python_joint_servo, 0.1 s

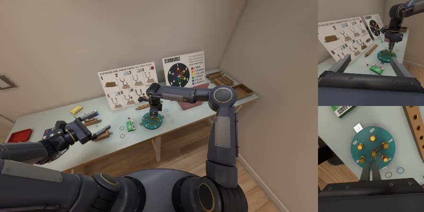R joints 0 62 50 83 119 -78 -18, 488 23 74, 0 0 -100, 99 -11 0, 6. L joints 58 3 2 131 73 71 24, 367 301 203, 77 -59 -24, -63 -77 -12, 110. Torso joints 512. Base. Camera 51 1 673, 66 -1 -75, -1 -100 0
right.servo_j([-0.004, 1.081, 0.876, 1.440, 2.076, -1.363, -0.318])
right.gripper.move(0.006)
left.servo_j([1.020, 0.050, 0.036, 2.290, 1.269, 1.245, 0.426])
left.gripper.move(0.110)
torso.move(0.512)
base.move(0.000, 0.000, 0.000)

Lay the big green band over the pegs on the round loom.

right.servo_j([0.083, 1.041, 0.903, 1.519, 2.063, -1.351, -0.471])
right.gripper.move(0.015)
